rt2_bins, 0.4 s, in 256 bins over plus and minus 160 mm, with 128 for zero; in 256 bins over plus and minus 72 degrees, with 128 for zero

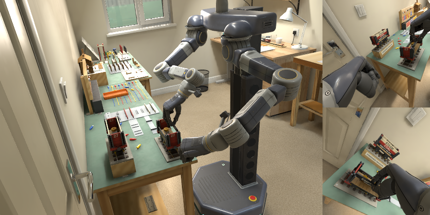R 400 181 137, 9 -2 -100, 100 -2 9, 0, tips 15 38 124, 24 53 126, 6 53 126, -11 43 56, -22 42 51. L 432 469 145, 2 -39 -92, -84 49 -23, 0, tips 21 -44 81, 17 -48 125, 6 -44 74, -10 -40 66, -22 -39 60. Base. Camera 692 1175 719, -22 -87 -43, -95 29 -11

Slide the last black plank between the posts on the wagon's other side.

0 128 128 118 128 128 128 255 128 128 128 128 128 128 128 128 128 128 128 128 128 128 128 128 128 128 128 128 128 255 128 128 128 128 128 128 128 128 128 128 128 128 128 128 128 128 128 128
